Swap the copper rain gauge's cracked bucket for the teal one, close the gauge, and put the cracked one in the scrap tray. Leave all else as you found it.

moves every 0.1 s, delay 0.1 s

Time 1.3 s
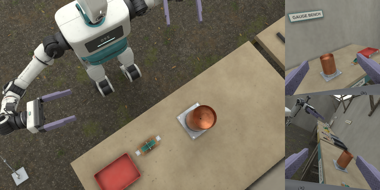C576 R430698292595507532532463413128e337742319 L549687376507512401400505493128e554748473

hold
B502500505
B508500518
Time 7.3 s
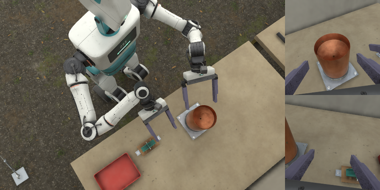C576 R530740261543562434416500445096e444727266 L572727293518562423403500477128e570736399

L502506492
L503511484
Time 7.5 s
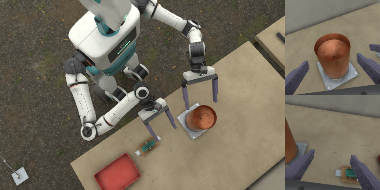C576 R530740261543562434416500445096e444727266 L572728292518561423403500477128e570736399

L505517475
L506522469
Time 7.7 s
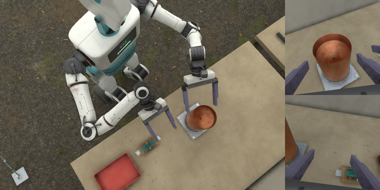C576 R530740261543562434416500445096e444727265 L573731288518562423403500477128e569737397

L507523469
L506520473
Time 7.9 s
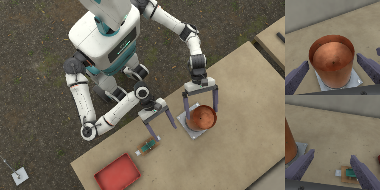C576 R530740261543562434416500445096e444727265 L574736281518562424403500477128e567738394

L505515480
L504511486
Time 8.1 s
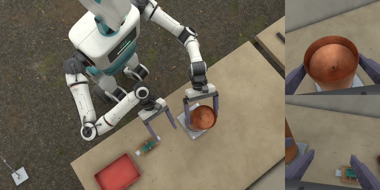C576 R530740261543562434416500445096e444727265 L575740275518562424403500477128e565738391

L502506493
hold
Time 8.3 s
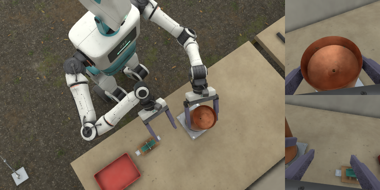C576 R530740261543562434416500445096e444727266 L576742272518562424403500477128e564739389

L500499500
hold
L500500500500500500474
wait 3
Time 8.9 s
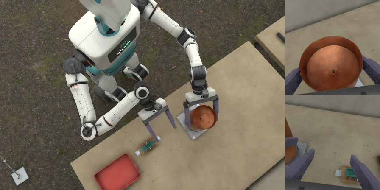C576 R530740261543562434417500445096e444727265 L576742272518562423403500477128e564739389

hold
hold
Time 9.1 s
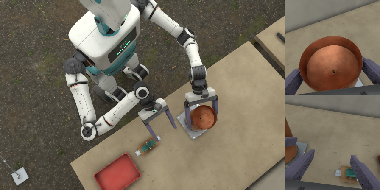C576 R530740261543562434417500445096e444727265 L576742272518562423403500477115e564739389

L500498500
L500492500
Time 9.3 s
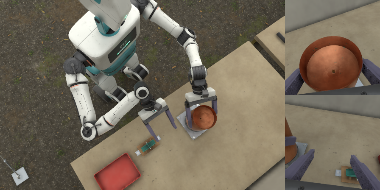C576 R530740261543562434416500445096e444727265 L576742272518562423403500477115e564739389

L500483500
L500473500
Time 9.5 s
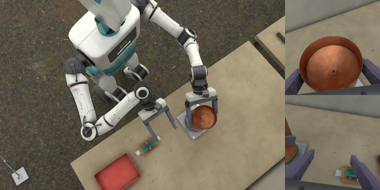C576 R530741260543562434416500445096e444727265 L576741272518562424403500477115e564738388

L500467500
L499465500
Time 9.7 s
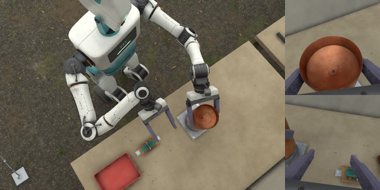C576 R530740261543562434416500445096e444727265 L576734272518562424403500477115e564735387

L499468500
L500475501
